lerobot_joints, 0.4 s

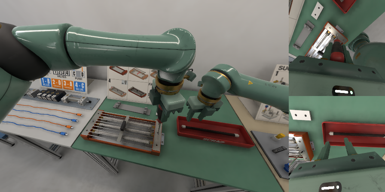R joints 83 65 -71 129 -134 120 24, 393 -272 101, 0 1 -100, -5 -100 -1, 46. L joints 119 -4 -92 93 141 -104 48, 367 -99 192, 1 1 -100, -99 -15 -1, 29. Torso joints 282. Base. Head -8 43. Camera 170 -11 473, 73 -10 -68, -13 -99 0
{"right_j1.pos": 82.5, "right_j2.pos": 64.9, "right_j3.pos": -70.7, "right_j4.pos": 128.7, "right_j5.pos": -134.1, "right_j6.pos": 119.7, "right_j7.pos": 24.4, "right_grip.pos": 41, "left_j1.pos": 119.0, "left_j2.pos": -4.4, "left_j3.pos": -91.8, "left_j4.pos": 93.2, "left_j5.pos": 141.5, "left_j6.pos": -104.1, "left_j7.pos": 48.1, "left_grip.pos": 26, "t1.pos": 282.3, "forward.pos": 0.0, "left.pos": 0.0, "turn_left.pos": 0.0, "pan.pos": -7.6, "tilt.pos": 42.7}

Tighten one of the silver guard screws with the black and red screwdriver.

{"right_j1.pos": 83.0, "right_j2.pos": 64.9, "right_j3.pos": -70.5, "right_j4.pos": 128.7, "right_j5.pos": -134.0, "right_j6.pos": 120.1, "right_j7.pos": 24.2, "right_grip.pos": 41, "left_j1.pos": 108.5, "left_j2.pos": -5.0, "left_j3.pos": -82.6, "left_j4.pos": 93.3, "left_j5.pos": 139.3, "left_j6.pos": -118.9, "left_j7.pos": 10.6, "left_grip.pos": 0, "t1.pos": 279.7, "forward.pos": 0.0, "left.pos": -0.1, "turn_left.pos": 0.0, "pan.pos": -7.4, "tilt.pos": 42.8}
